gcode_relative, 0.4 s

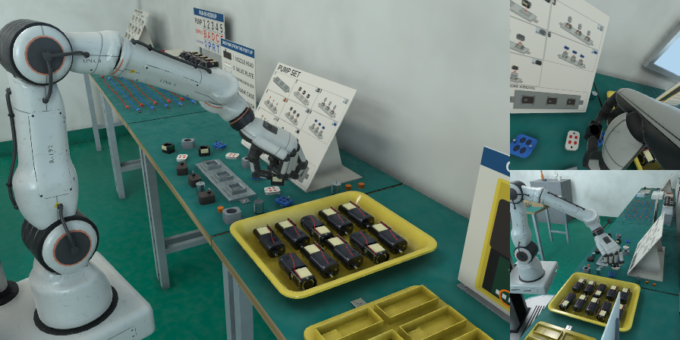R 602 -52 52, 10 8 -99, 66 -75 0, 16, tips 24 41 154, 24 92 156, 9 64 89, -14 60 80, -31 60 72. Base. Camera -145 -846 585, 59 69 -42, 76 -65 -2

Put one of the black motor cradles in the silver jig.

G91 G1 X-17.5 Y27.1 Z0.7 A-0.6 B-0.5 C-15.7 S0.5
